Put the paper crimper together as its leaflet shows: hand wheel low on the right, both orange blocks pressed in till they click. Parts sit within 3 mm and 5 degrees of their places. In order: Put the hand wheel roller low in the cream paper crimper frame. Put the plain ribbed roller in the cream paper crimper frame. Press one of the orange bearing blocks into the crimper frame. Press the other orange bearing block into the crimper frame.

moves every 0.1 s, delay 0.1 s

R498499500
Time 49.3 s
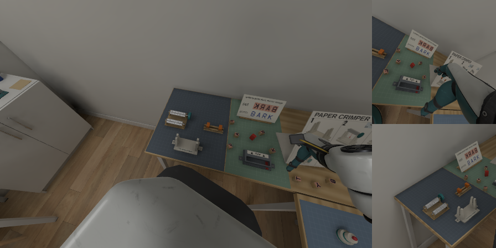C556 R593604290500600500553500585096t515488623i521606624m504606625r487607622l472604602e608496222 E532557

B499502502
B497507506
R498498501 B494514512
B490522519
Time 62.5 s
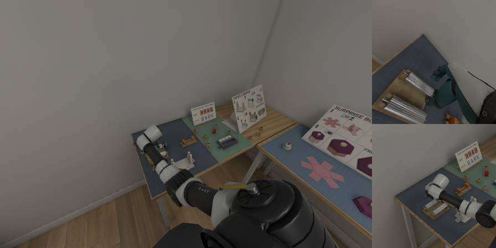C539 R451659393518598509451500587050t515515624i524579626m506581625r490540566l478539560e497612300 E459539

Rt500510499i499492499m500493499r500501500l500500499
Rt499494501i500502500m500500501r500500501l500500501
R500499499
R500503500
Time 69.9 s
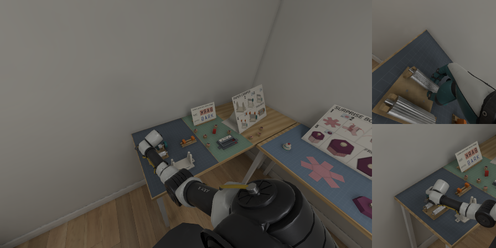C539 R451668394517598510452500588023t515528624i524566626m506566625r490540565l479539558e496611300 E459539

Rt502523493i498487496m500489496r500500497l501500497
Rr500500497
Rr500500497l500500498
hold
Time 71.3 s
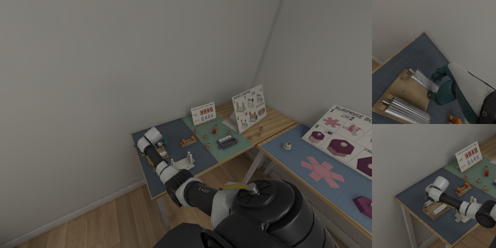C539 R451660393517598510452500588023t515528624i524565625m507566625r490542556l478541551e497612300 E459539

R515448490499500500500
R529462481499500501500
R541478474499500502500
R548491469
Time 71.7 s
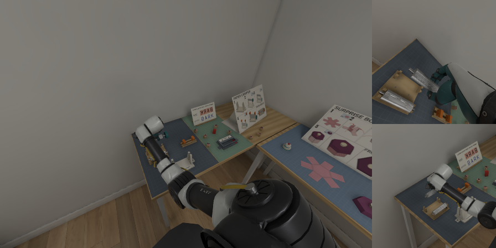C539 R458641390516598510452499588023t515528624i524565625m507566625r490543556l478541551e501615298 E459539

R549494470499500501500
R549497470498500501500
R548498470498500501500
R548501469498500501500
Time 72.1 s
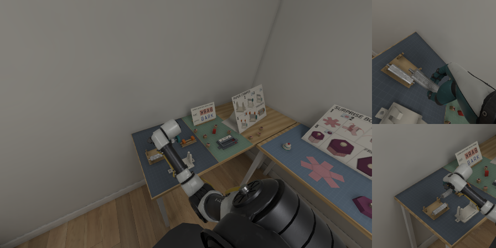C539 R478638378514599509452499588023t515528624i524565625m507566625r490543556l478541551e521625291 E459539

R545505471498500501500
R534513478499500501500
R520518486
R508516493
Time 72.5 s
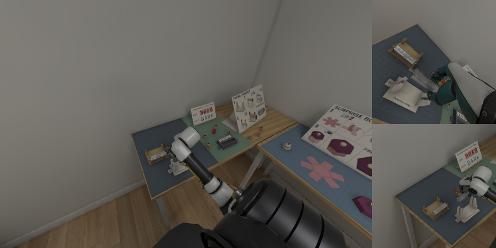C539 R495642367512599507452499588023t515528624i524565625m507566625r490543556l478541551e548626286 E459539

R501509498499500500500
R499504500
hold
R500499499
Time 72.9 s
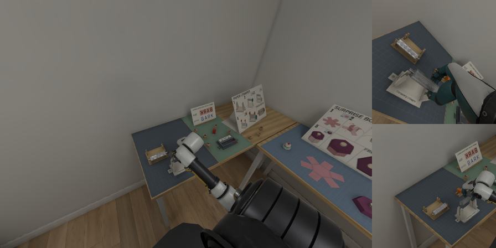C539 R498647365512599507452500588023t515528624i524565625m507566625r490543556l478541551e552626283 E459539

hold
hold
hold
Rt503523492i499488497
hold
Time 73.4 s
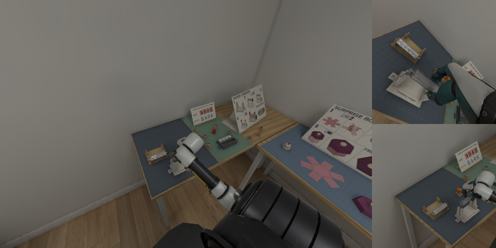C539 R498647365512599506452500588023t515528624i524565625m507566625r490543556l478541551e552625283 E459539

R498499499
hold
R499499500
hold
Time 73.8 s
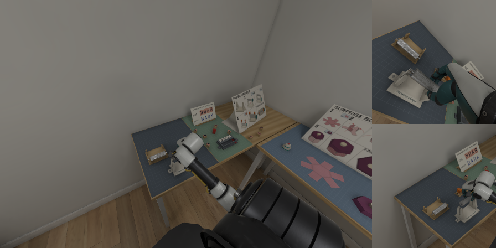C539 R498647365512599506452500588023t515528624i525565626m507566625r490543556l478541551e552626283 E459539

hold
hold
R500500500500501501500
R500502501499501502500
R500504501499501502500
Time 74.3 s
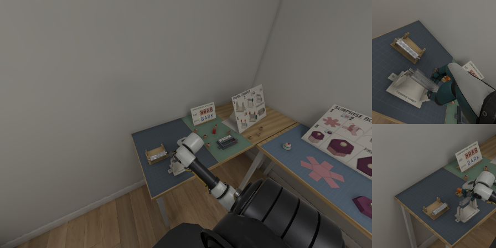C539 R498648365511599506453500588023t515528624i525565626m507566625r490543556l478541551e552626283 E459539

R500504500
R500503499
R500501499501500499500
R500501500501500498500
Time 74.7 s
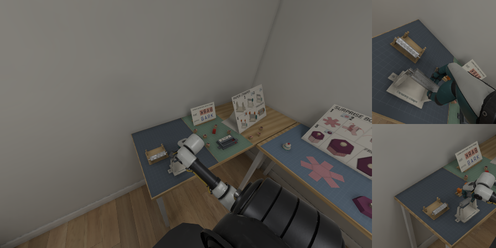C539 R498650366509599505453500588023t515528624i525565626m507566625r490543556l478541551e553625283 E459539

R499502499502500496500
R498502499503500495500
R497503499503500495500
R497503498502500496500
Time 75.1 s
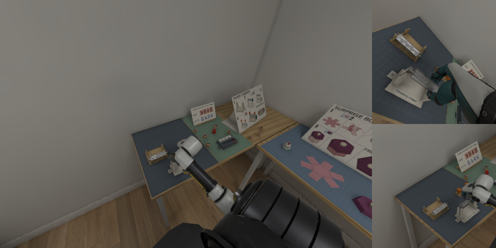C539 R498652366515599508453500588023t516528624i525565626m507566625r490543556l478541551e550627280 E459539

R498504498
R499504499501500499500
R500502499
hold
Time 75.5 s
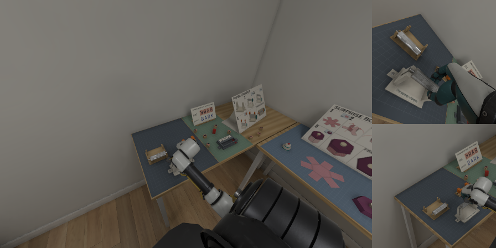C539 R498654366518598510453500588023t516528624i525565626m507566625r490543556l478541551e546628278 E459539

hold
R499506499
R499514499
R499522499500500499500
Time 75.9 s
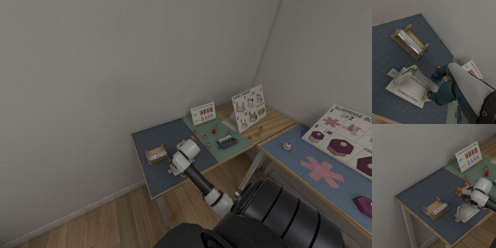C539 R498657366518598510453499588023t516528624i525565626m507566625r490543556l478541551e546629277 E459539

R499523499501500498500
R498520499503500495500
R498513499505500492500t502518495i498491497m499492497
R498505499t501506499i499497499m500497499
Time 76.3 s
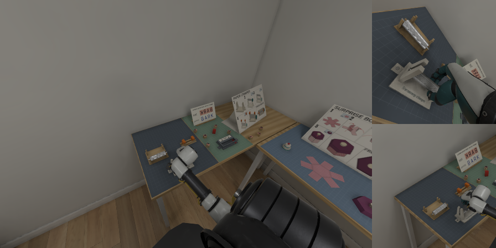C539 R498666366523597512453500588023t516528624i525565626m507566625r490543556l478541551e543630273 E459539

R499501499501500498500t500499500i500501500m500501500
Rt500497500i500503500m500503500
Rt500496500i500505500m500505500
Rt500494500i500508500m500507500r500498504l500499502
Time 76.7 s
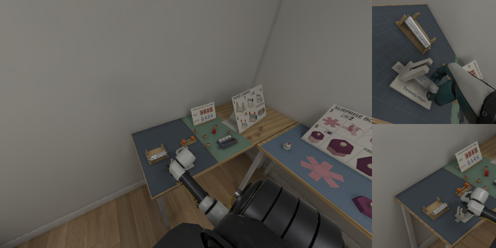C539 R498667366527595515453499588028t516525625i524567626m507568625r490543556l478541551e540631272 E459539

Rt500496500i500505500m500504500r500499503l501498507
Rr500498507
R499499499t500496500i499503500m500503500r500499504l501499505
R499493499r500500504l501500506
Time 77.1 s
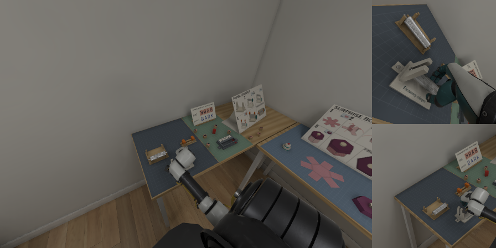C539 R498667366527595515453499588038t515521625i524573626m507573625r490541561l479539557e540631272 E459539

R499483499r500500502l501500506
R499466500r500500502l500500502
R496455500l500500499
R484454503499500502500r500499501
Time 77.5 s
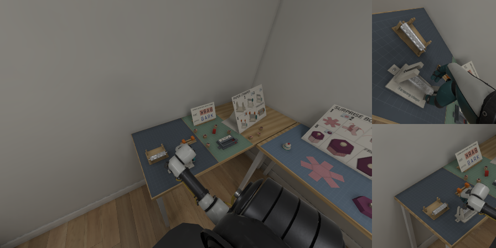C539 R498657366526595515453499588044t515517625i523576626m507576625r490541564l479539562e540630273 E459539

R470461507498500504500
R457477510496500506500r500499501l500500499
R448494512495499508500r500500501
R446503513495499509500
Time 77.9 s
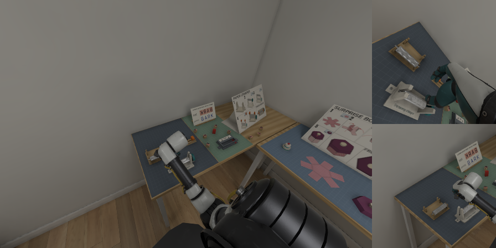C539 R484645369519598511453500588044t515517625i523576626m507576625r490540565l478539560e527629281 E459539

R447505513495500510500
R451512513495500510500
R456519511496500510500
R471525507497500507500
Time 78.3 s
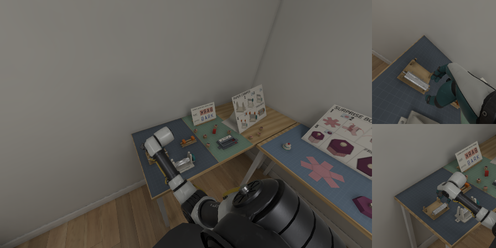C539 R462649375506600503452501588044t515517625i523576626m507576625r490540566l478539560e511625287 E459539

R485526503498500505500
R495519500
R499511499
hold
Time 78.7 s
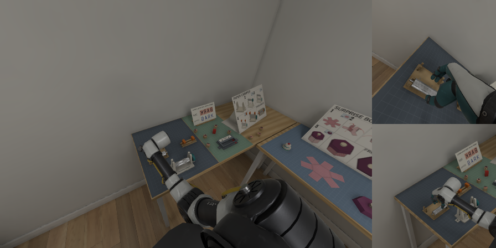C539 R455659376500600500452500588044t515517625i523576626m507576625r490540566l478539560e508623288 E459539

hold
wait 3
R501498498
hold
hold
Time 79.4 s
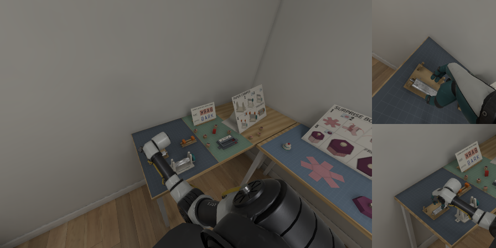C539 R455660376500600500452500588044t515517625i523576626m507576625r490540566l478539560e508623287 E459539

hold
R501503499
R501508500500499500500
R501513499
R500514499t500504500i500496500m500496500
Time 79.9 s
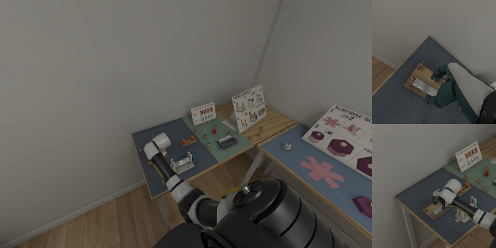C539 R456662376500600500452500588044t515517625i523576626m507576625r490540566l478539560e509624287 E459539

R500513499t500506499i500497499m499497499
R499508499t500504500i500497500m500497500
R500504498t500507498i500496499m500497499r500500499l501500499
R500500498t499499500i500501500m500501500r501500500l501500500
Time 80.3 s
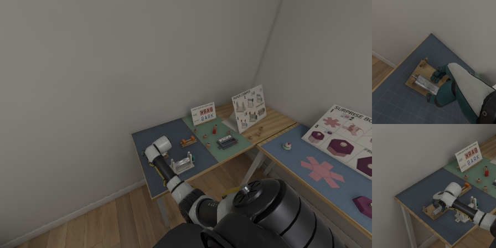C539 R456667376500600500452500588036t516522624i523573625m506573625r490540566l478539560e509624287 E459539

Rt499499500i501500500m500500501r500500501
Rt500502501i500497501m500496501r500500501
Ri500496500m500496500
Rt500504500i500495500m500494500
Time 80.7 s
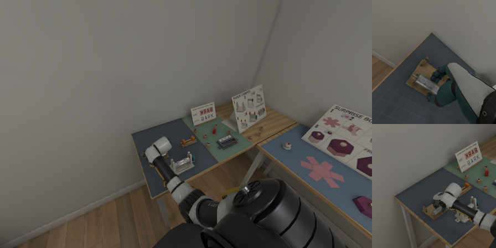C539 R456668376500600500452500588032t515524624i524570626m506570626r490540566l479539560e509624287 E459539

Rt500504500i500494500m500495500
Rt500504500m500495500
Rt500501500i500499500m500499500
Rt500508498i499496499m500496498r500500498l500501499
Rt501516495i499493497m499492496r500500497l500500497
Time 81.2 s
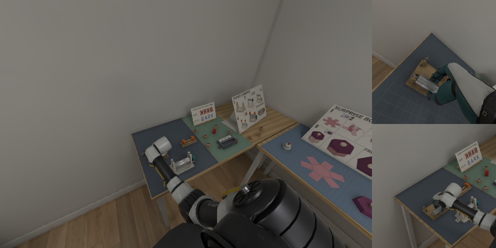C539 R456668376500600500452500588026t515526625i524566626m507567626r490540566l479539560e509624287 E459539

Rt502520494i499490497m499490496l501500497
Rr500500497l501500497
Rt502519494i498489497m500489496r500500497l501501497
Ri498489497r500500497
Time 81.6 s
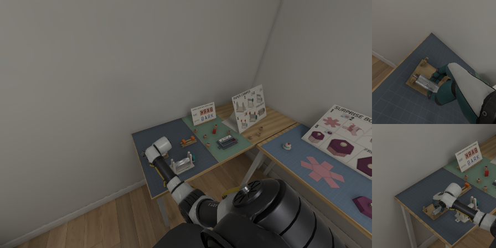C539 R456668376500600500452500588023t515528624i524566625m506566625r490540563l479539557e509624287 E459539

Rr500500497l500500498
R500497499r500500497l500500498
R500491499
R500482499
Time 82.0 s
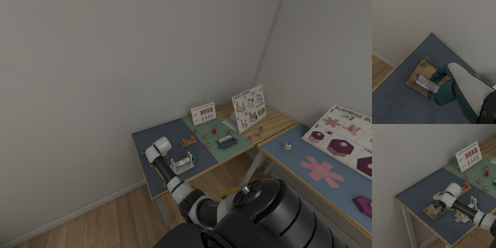C539 R456668376500600500452500588023t515528624i524566625m507566625r490540559l479540554e509624287 E459539

R500468499r500501498l500501499
R501457498
R507451496
R516453493499500501500r499501499l500501499
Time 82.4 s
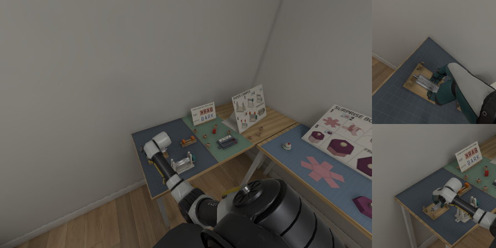C539 R456657376500600500452500588023t515528624i523566625m507566625r491541557l479541552e508623288 E459539

R530464489498500503500
R543479485498500503500
R550490483498500503500t501520494r500502499
R551495482498500503500
